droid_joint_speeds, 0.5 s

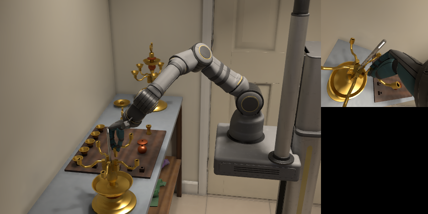R joints -4 46 60 84 -80 74 112, 504 306 217, 8 15 -99, 87 -49 0, 6, tips 12 30 105, 16 49 106, 3 48 105. Torso joints 491. Base. Camera 146 1336 857, 17 -89 -42, -98 -18 -2

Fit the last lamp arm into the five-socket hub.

[-0.01, 0.07, 0.02, -0.03, -0.06, 0.02, 0.00, 1.00, 0.000, 0.000, 0.000, 0.000, 0.000, 0.000, 0.000, 0.000, 0.000, 0.000, 0.000, 0.000, 0.000]
